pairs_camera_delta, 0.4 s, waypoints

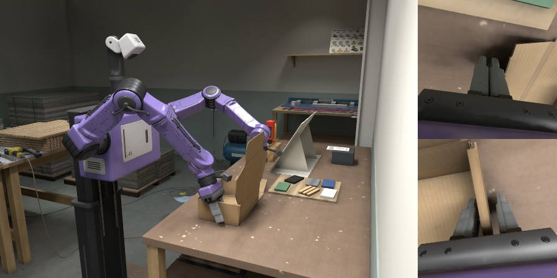R 45 275 1208, 36 93 0, -42 16 -89, 30. L 229 184 1567, -1 98 18, -43 16 -89, 7. Base. Camera 574, -1 -97 -23

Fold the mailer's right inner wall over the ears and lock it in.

R: position x=-4 y=+16 z=-3 rotation rx=-5.7 ry=-0.4 rz=+1.9 | L: position x=+0 y=+1 z=+0 grip=+2 | base forward=+0 left=+0 turn_left=+0.0
